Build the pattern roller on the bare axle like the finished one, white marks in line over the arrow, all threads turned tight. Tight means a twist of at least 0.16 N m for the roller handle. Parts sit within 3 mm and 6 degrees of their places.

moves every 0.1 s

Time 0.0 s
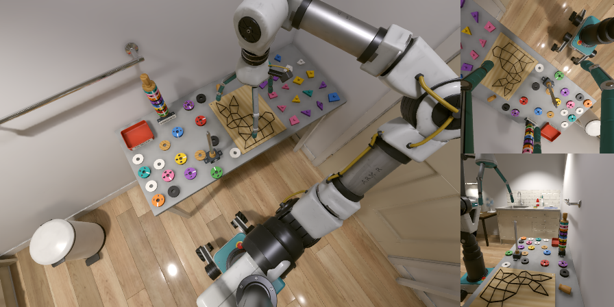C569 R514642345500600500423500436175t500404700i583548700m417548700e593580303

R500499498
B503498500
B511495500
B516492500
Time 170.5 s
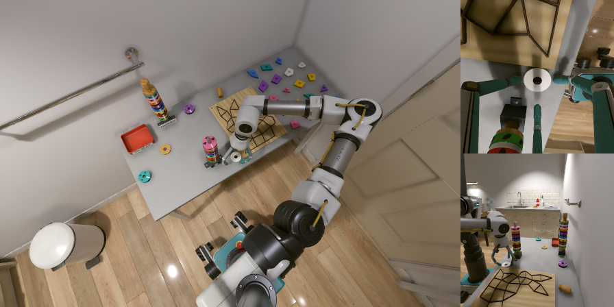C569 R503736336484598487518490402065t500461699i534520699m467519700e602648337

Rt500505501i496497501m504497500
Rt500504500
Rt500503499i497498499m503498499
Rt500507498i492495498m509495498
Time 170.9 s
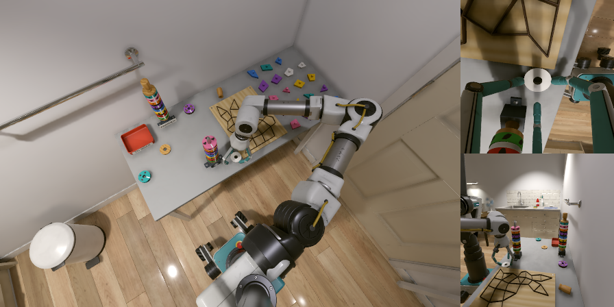C569 R503736336484598487518490402055t500466699i530518699m471516699e602648337

Rt500501500i498498500m501500500
R500499499t500499501m498501501
R500497499
R500489499
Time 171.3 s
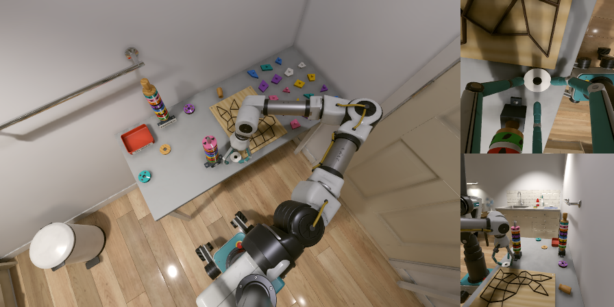C569 R503736336484598487518490402055t500465700i530518700m471516700e602648337

R500476499i500498500
R500455499
R500437498i499498500
R500424498t500501499
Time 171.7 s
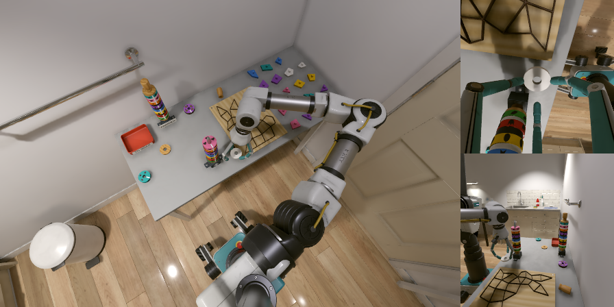C569 R503721336483598487518490402056t500465700i530517700m471516700e603647336

R500418498t500502499
R500416499e496482500
R499416498e493477502
R497416498
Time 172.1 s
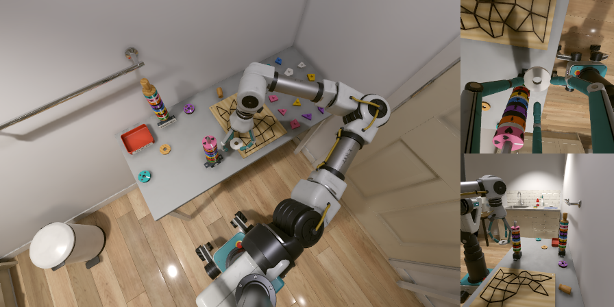C569 R503694336483598487518490402055t500466699i530517700m471516700e602641336

R491418497
R478424494t500502500
R462434491i498498499e459458514
R446454488e449457515
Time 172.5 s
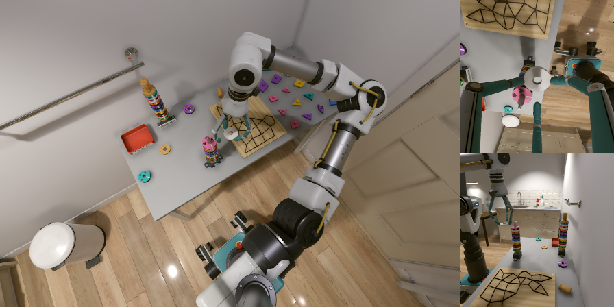C569 R495669335484598487518490402055t500466699i530517700m471516700e593629340

R437474486
R446493488
R462502491i498498500
R481504495
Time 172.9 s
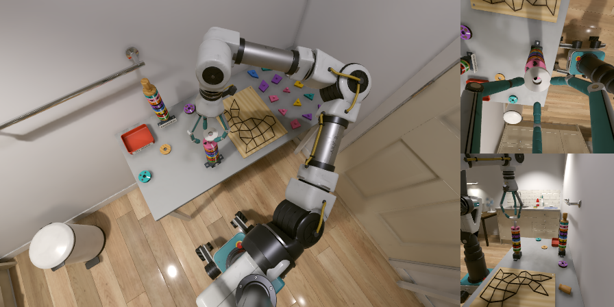C569 R479666331485598487518490402055t500466699i530517699m471516700e577618344

hold
hold
Rt500502500
hold
hold
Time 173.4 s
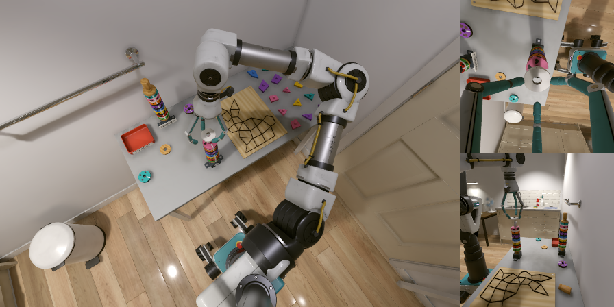C569 R478666331484598487518490402055t500466700i530517700m471516700e576618344

Ri497498500
hold
R500500498i497498499
hold
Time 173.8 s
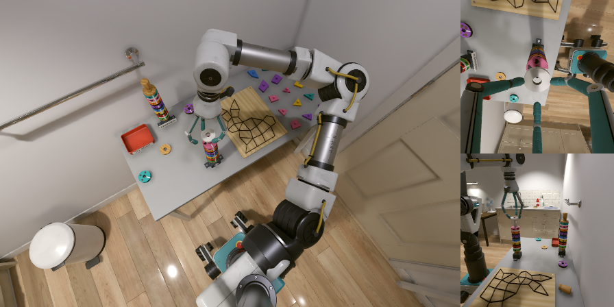C569 R478667331484598487518490402054t500466700i529517700m471516700e576618344

Ri498497499
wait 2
R499503498
R499508498t500502499i499497499
R499512498
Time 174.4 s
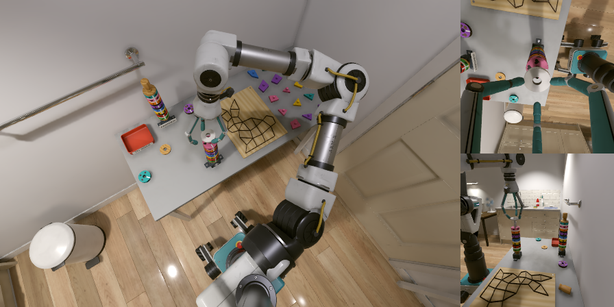C569 R478668331484598487518490402054t500466700i529517699m471516700e576619345

R500514498
R500514498
R500514498i498497500
R500515499
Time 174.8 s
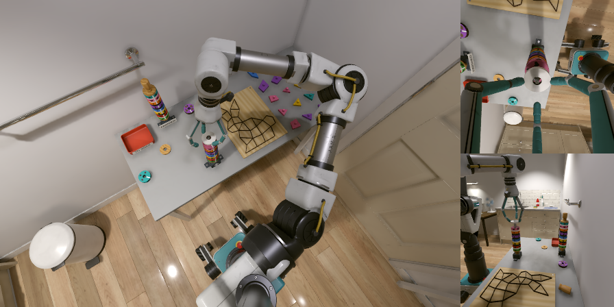C569 R478673331484598487518490402055t500466699i529517699m471516700e576621345

R500516499t500502500
R500516498
R500514498
R499510498e502503500
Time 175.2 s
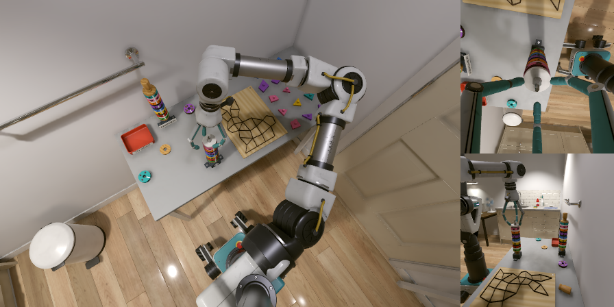C569 R478678331484598487518490402055t500466699i529517699m471516700e577623346

hold
hold
R500499498i498497500
hold
hold
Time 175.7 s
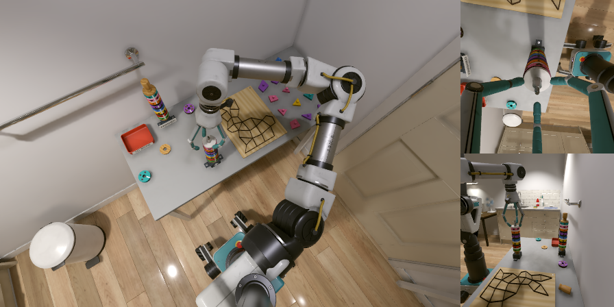C569 R478680331484598487518490402055t500466699i529517700m471516700e577623346

Rt500496501i503500500m495503500
Rt500490501i509503500m491506500
Rt500489500i510504500m492505500
Rt500494500i506505500
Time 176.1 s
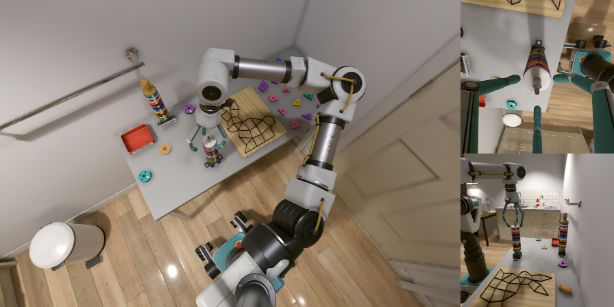C569 R478680331484598487518490402074t500456700i538520700m463522700e577623346

R500498499
Rt500501500
hold
R500497498
R500492498
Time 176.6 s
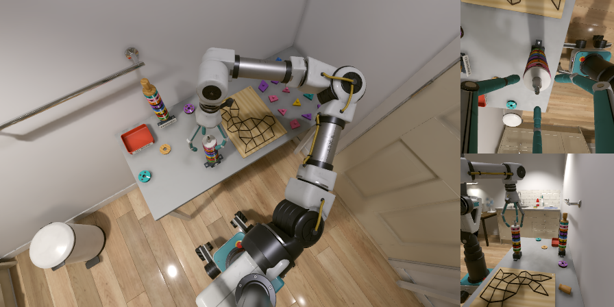C569 R478680331484598487518490402075t500456700i538522700m463522700e577623346

R499484498
R497478498500499499500
R495477497
R488480496501498499500
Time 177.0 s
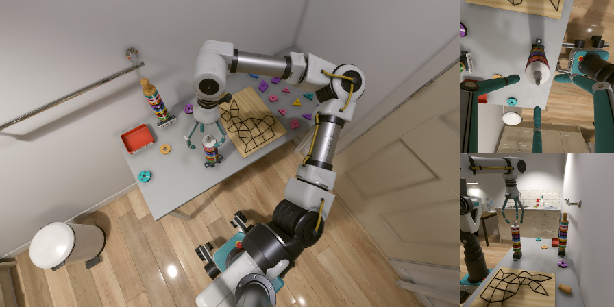C569 R477674331484598486519489402075t500456700i538522700m463522700e575621346

R481485494
R467493491502497499500
R450503487503495498500e452483505
R437513484504494498500e436483504
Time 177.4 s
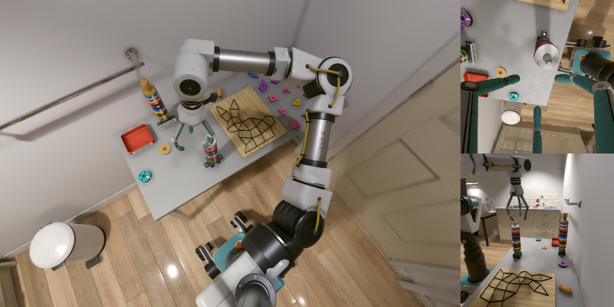C569 R465672329487598488523491403075t500456700i538522700m463522700e564616347

R431522483504493498500e428487502
R432528483504492498500
R434533484504491497500
R436536484505491497500
